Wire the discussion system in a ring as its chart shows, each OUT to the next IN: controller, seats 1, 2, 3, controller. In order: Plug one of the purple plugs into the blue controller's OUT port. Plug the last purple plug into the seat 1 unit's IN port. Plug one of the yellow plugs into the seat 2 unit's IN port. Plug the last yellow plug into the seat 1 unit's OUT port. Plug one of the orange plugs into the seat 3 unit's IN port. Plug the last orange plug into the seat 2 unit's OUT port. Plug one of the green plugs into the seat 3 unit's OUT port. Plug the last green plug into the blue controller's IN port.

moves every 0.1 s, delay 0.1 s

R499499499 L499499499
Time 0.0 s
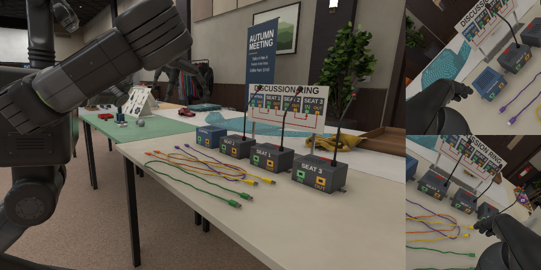C514 R486516434500600500592500540096t515488623i521606624m504606625r487607622l472604602e481482348 L454512535500600500408500461096t515512623i521394624m504394625r487393622l472396602e387522552

R500502499e503507502 L500501499
R500508499e509521505 L500508499e502509501
R501517500e515536509 L501517499e503517503
R501525500500500501500e518546511 L502525500500500501500e502523505
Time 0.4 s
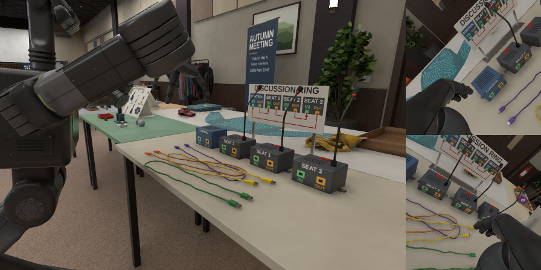C514 R486518434500600500592500540096t515488623i521606624m504606625r487607622l472604602e482485348 L454514535500600500408500461096t515512623i521394624m504394625r487393622l472396602e388524552

R501531500e519550512 L502531500e500526506
R501532499e517547511 L500531500e497526507
R500529499e515543511 L499528499e498525507
R499525499e514538511 L498524499e501524507
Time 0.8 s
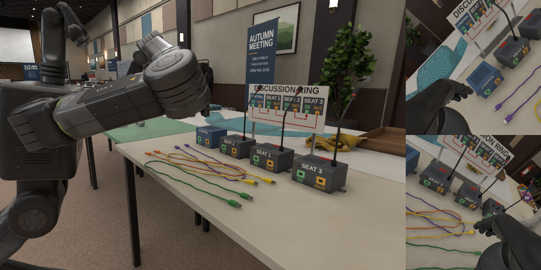C514 R487530434499600500592501539096t515488623i521606624m504606625r487607622l472604602e489503352 L455526535499600500408499461096t515512623i521394624m504394625r487393622l472396602e387533554

R499524499e514537512 L499523499e503523506
R499523499e514535512 L500523499e502522506
R499522499e514535512 L499522499e502521506
R498521499e514534513 L499521498e501520507
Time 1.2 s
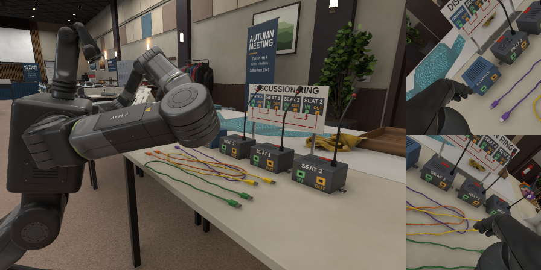C514 R487541434499600500592501540096t515488623i521606624m504606625r487607622l472604602e495521357 L455537535499600500408499461096t515512623i521394624m504394625r487393622l472396602e388544557

R498519498e513531513 L498518498e503519507
R497514498e512524512 L497513498500500499500e507518506
R497505498500500499500 L496504498
hold
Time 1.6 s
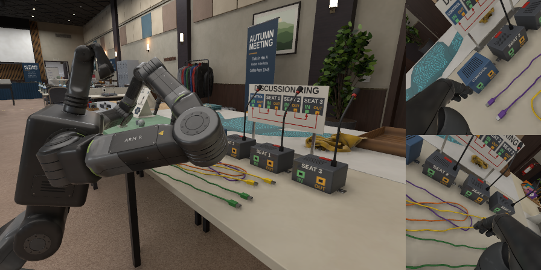C514 R487547434499600500592501540096t515488623i521606624m504606625r487607622l472604602e499529361 L455542535500600500408500461096t515512623i521394624m504394625r487393622l472396602e389549559

hold
R498500498
hold
R501501499
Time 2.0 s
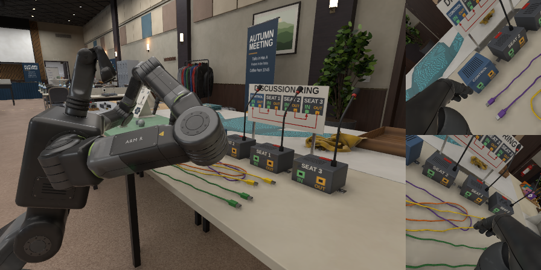C514 R486546434500600500592500540096t515488623i521606624m504606625r487607622l472604602e499529362 L454542535501600500408500461096t515512623i521394624m504394625r487393622l472396602e389550559

B500498501
B499490508
B499476519
B498460531
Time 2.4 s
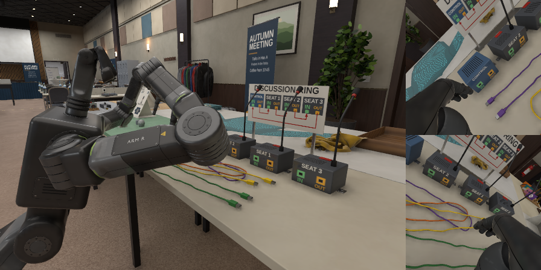C514 R487546434500600500591500542096t515488623i521606624m504606625r487607622l472604602e502529360 L452542534500600499409500458096t515512623i521394624m504394625r487393622l472396602e388550556

B498448540
B497441545
B498439547
B498440547
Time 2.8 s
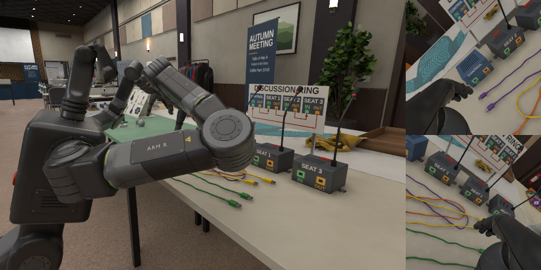C514 R492546425500600500586500551096t515488623i521606624m504606625r487607622l472604602e513530355 L448542521500600500414500449096t515512623i521394624m504394625r487393622l472396602e382550540

B498447542
B498459532
B499473520
B499489509
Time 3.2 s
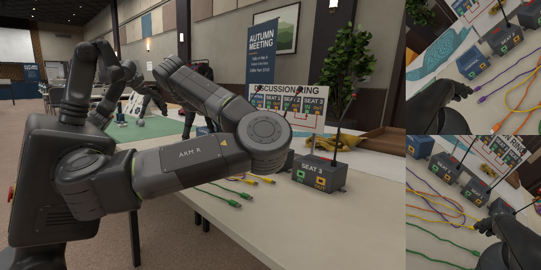C514 R499546418499600500580500560096t515488623i521606624m504606625r487607622l472604602e529529352 L444542508500600500420500440096t515512623i521394624m504394625r487393622l472396602e374550517

hold
L497500502
hold
hold
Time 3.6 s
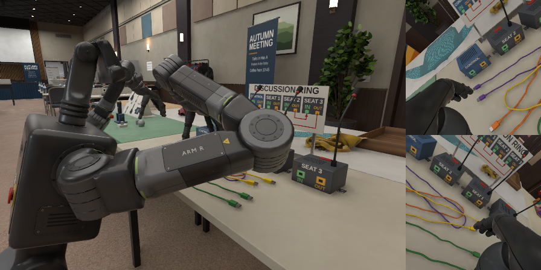C514 R498546420500600500579500561096t515488623i521606624m504606625r487607622l472604602e529529352 L442542510501600499420500439096t515512623i521394624m504394625r487393622l472396602e374550517

hold
hold
hold
hold
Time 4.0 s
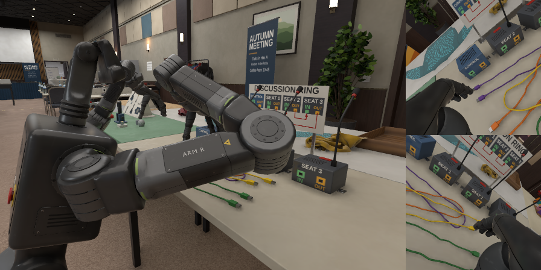C514 R499546419500600500580500561096t515488623i521606624m504606625r487607622l472604602e529529352 L443542509500600500420500439096t515512623i521394624m504394625r487393622l472396602e374550517

Lm500502500
Li498500500m500519499r500511501l500502501
Li496500500m500544485r500542494l502524507
Li495500500m502556462r502564467l506554496
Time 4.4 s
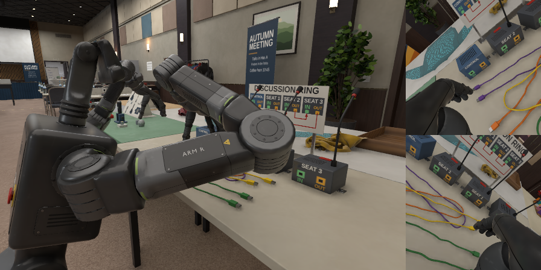C514 R498546419500600500580500561096t515488623i521606624m504606625r487607622l472604602e529529352 L443542509500600500420500439096t515512623i520394624m504405625r487399622l472397603e374550517

Li496500500m502543456r503553448l507562468
Lm502519467r502525453l504539454
Lr501504475l501512464
Lm500501493l501500485
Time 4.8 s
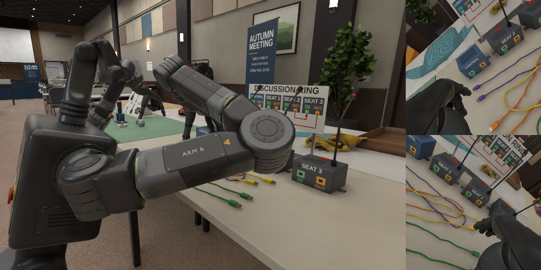C514 R498546419500600500580500561096t515488623i521606624m504606625r487607622l472604602e529529352 L443542509500600500420500439072t515512623i516395624m506456580r490460571l478462570e374550517

Li500503501m500500496r500500497l501500494
R505499494499499498500e500499491 L505503503503500501500t500494501i500511501e499498500
R512500486497497496500e499496477 L512509509506501503500t500489501i500516501e497494500
R522501476495495493500e497491458 L521517517511502506500t500488501i500514500e497491500
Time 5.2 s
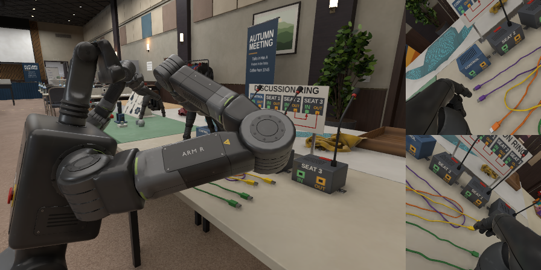C514 R500546417502600498579499562096t515488623i521606624m504606625r487607622l472604602e529529349 L445544511499600503420501440061t515507624i515406625m506456575r490460566l479461560e374549517

R531501467493493491500e493489444 L528524523515502508500t500487500i500512500e502490500
R536501462492492490500e489490437 L533529527518503509500t500487500i500513500e511497501
R537502460491491490500e487498440 L534531529519503509500t500487500i500513500e519504501
R538503460491491489500e488509447 L535533530519503510500t500487500i500512500e526508501
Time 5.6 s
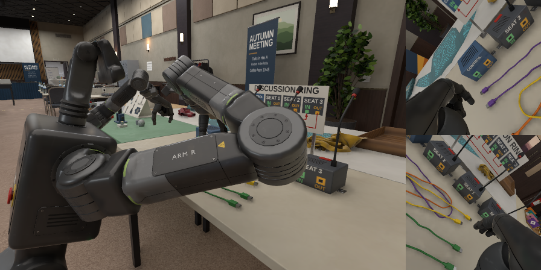C514 R513547404515598489572497570096t515488623i521606624m504606625r487607622l472604602e526525327 L455554522488596523418503443038t515491624i515422625m506456575r490460566l479461560e377548517

R539502460491491488500e488517452 L535533531519503510500t500489500i500505500
R538503461491491488500 L535532530519503509500t500490500i500504500
R538502460490491488500 L535532531520503509500t500499500i500504500m500500499l500500499
R537502460490491488500 L534531529519503509500t501488497i502517496m500500497r500499498l500500498
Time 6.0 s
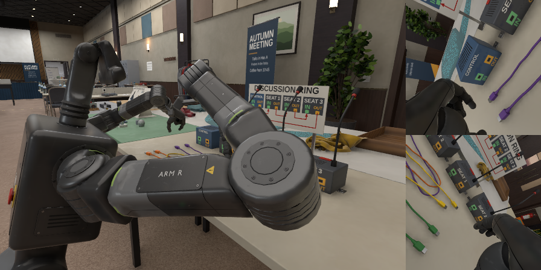C514 R529548389531593481562496578096t515488623i521606624m504606625r487607622l472604602e521533310 L468566534477586546415505447023t515480624i516428625m506456574r490460566l479461560e387552517

R538502459490491488500 L532531528518503509500t500498500i499502500m500501500r500499500l500500499
R538503460491491488500 L526525523515503507500t500491499i500506499m500501500r500500499
R538503460491491488500 L519519518512502505500t501483496i501512496m500500498r500500498l501500498
R536503462491492489500 L511510510t499502501i499495501m500499501r500500501l500500501
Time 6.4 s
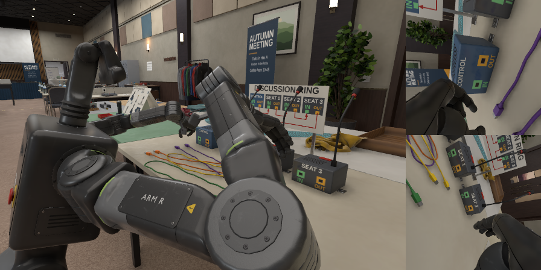C514 R544549374547584474552497585096t515488623i521606624m504606625r487607622l472604602e513541295 L478575544470572562413506451008t516470623i516439623m506457573r490460565l479461559e395556516

R533503464491492490500 L505505504503501501500r500500501
R527502471493493492500 Lt499512503l500500502
R519501478495495493500
R511500488497497496500
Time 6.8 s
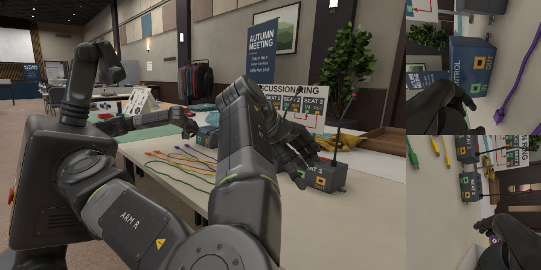C514 R555550363558577472545499589096t515488623i521606624m504606625r487607622l472604602e506545287 L480577545470570564413507452018t515476625i515430625m506456575r490460566l478461560e397556516

hold
hold
hold
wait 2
L499498500
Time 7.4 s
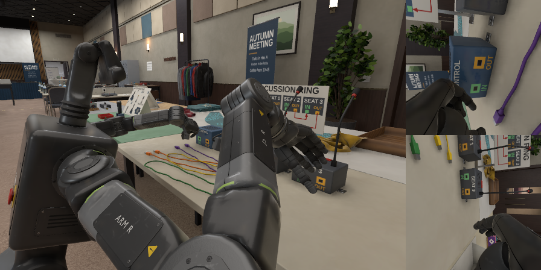C514 R557550361560575471543500590096t515488623i521606624m504606625r487607622l472604602e504546285 L480577545470570564413507452019t515477625i515430625m506456575r490460566l479461560e397556516

R498497500 L498498500
hold
L498498500
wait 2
L499508501
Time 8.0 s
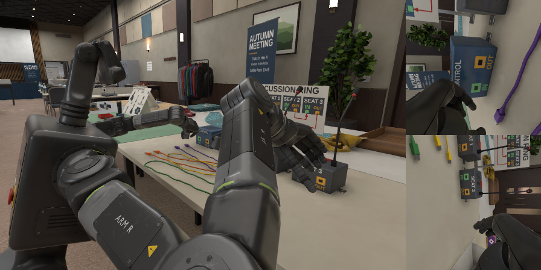C514 R557550361560575471543500590096t515488623i521606624m504606625r487607622l472604602e504546285 L480576545470571564413507452019t515477625i515430625m506456575r490460566l479461560e396556516

L499518502501500499500
L499525502
L499523501
L499519500
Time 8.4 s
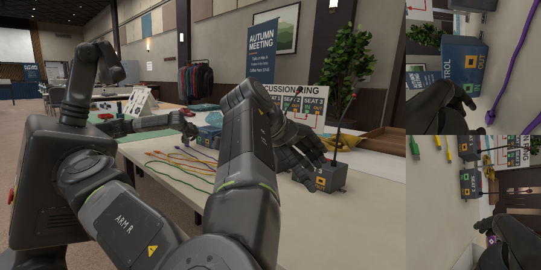C514 R557550361560575471543500590096t515488623i521606624m504606625r487607622l472604602e504546285 L480583546470570565413508452019t515477625i515430625m506456575r490460566l479461560e396559516

L499516500
L500509500
hold
hold
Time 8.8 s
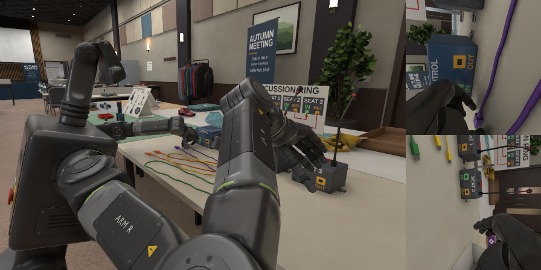C514 R557550361560575471543500590096t515488623i521606624m504606625r487607622l472604602e504546285 L480588546470570565413508452019t513477625i515430625m506456575r490460566l479461560e395562516

Lt503496500i500503500
Lt502493500i500505500
Li500505500
Lt503493500i500505500
Lt503494500i500505500
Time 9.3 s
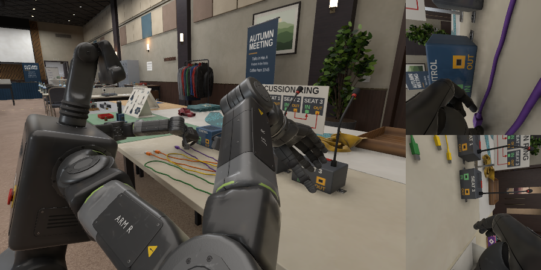C514 R557550361560575471543500590096t515488623i521606624m504606625r487607622l472604602e504546285 L480588546470570565413508452012t512472625i515435626m506456575r490460566l479461560e395562516

Lt503494500i500505500
Lt503494500i501506500
Lt503493500i501506500
Lt503493500i501506500
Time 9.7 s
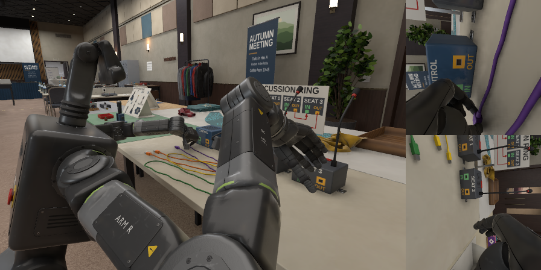C514 R557550361560575471543500590096t515488623i521606624m504606625r487607622l472604602e504546285 L480588546470570565413508452005t513468625i516440626m506456575r490460566l479461560e395562516

Lt503493498i501505498m500500499
Lt504486495i502512495m500500497r500500498l500500498
Lt504479492i503519492r500500497l501500497
L498499500t504478492i503520492m500500497
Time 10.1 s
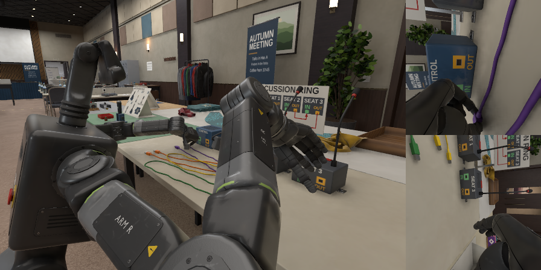C514 R557550361560575471543500590096t515488623i521606624m504606625r487607622l472604602e504546285 L480588546470570565413508452003t513466624i516442625m506456572r490460564l478461558e395562516

L498492500m500500497r500500497l501499497
L498482500t504482494i503517493m500500497r500500497
L499473500t504488496i502511496m500500497l500500498
L499472499t503490497i501509497m500500497r500500497l500500498
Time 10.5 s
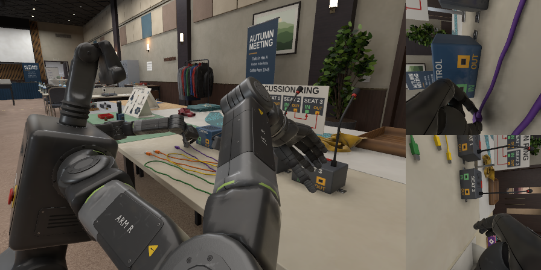C514 R557550361560575471543500590096t515488623i521606624m504606625r487607622l472604602e504546285 L480583546471570565413508452003t513466625i516442625m506456569r490460561l479460555e395560516

L499480500m500500497l500500498
Lm500500497r500499497l500499498
Lm500500497l500499498
L499499500
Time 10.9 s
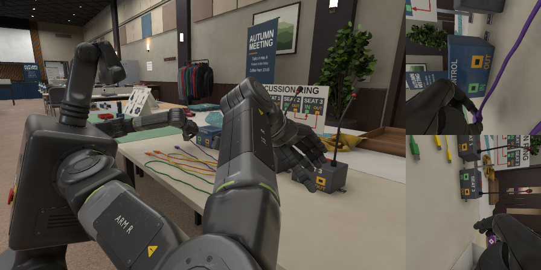C514 R557550361560575471543500590096t515488623i521606624m504606625r487607622l472604602e504546285 L480579546470570565413508452003t513467625i516442625m506455565r490459558l478459552e396558516

Lm500500497r500499498l500499498
hold
L499499499500501500500
L501497495500504500500r499498499
L504496489500509500500
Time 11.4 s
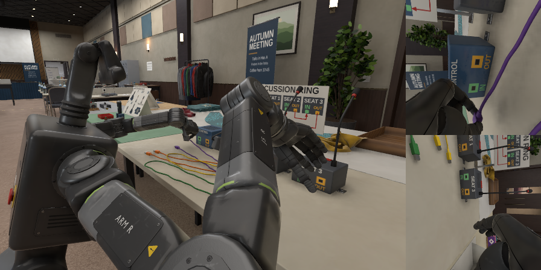C514 R557550361560575471543500590096t515488623i521606624m504606625r487607622l472604602e504546285 L480578546471570565413508452003t513467625i516441625m506455563r490458556l478458551e396558516

L507494483500514500500
L508493478500518500500e490496501
L509492476500520500500e489495501
L510491475499521500500
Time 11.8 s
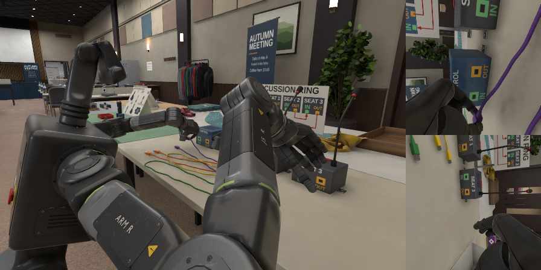C514 R557550361560575471543500590096t515488623i521606624m504606625r487607622l472604602e504546285 L483577541481570569406507466003t513467625i516441625m506455563r490457556l478458551e393558516

L510492475499521500500
R499499500 L511492476499521499500t501488497i502511497
L510492476500521499500t501489497i502510497
L510492476500521499500i502511497
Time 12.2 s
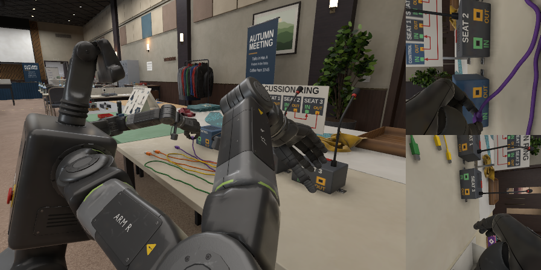C514 R557550361560575471543500590096t515488623i521606624m504606625r487607622l472604602e503546285 L488574530503570571400508496003t513466625i516441626m506455563r490457556l478458551e389557517

L510491475500521500500t503487496i502513495
L510491476499520500500t503489497i501511496
L511491475499521500500t503487496i501513495
L511492474499521500500t503484495i502514495
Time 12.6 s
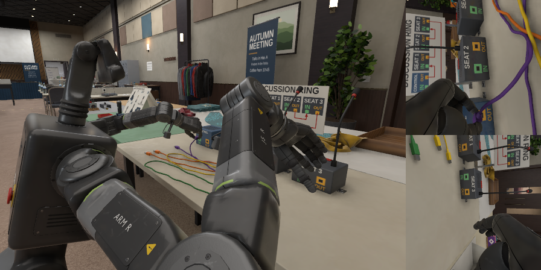C514 R557550361560575471543500590096t515488623i521606624m504606625r487607622l472604602e503546285 L493571521522570568403508523003t512467625i516442625m506455563r490457556l478458551e387556517

L514493471500521499500t504482494i503516494e504495500
L517494465500521499500t504480493i503518493
L522497458500520500500t505478492i503519492
L525498454500518500500
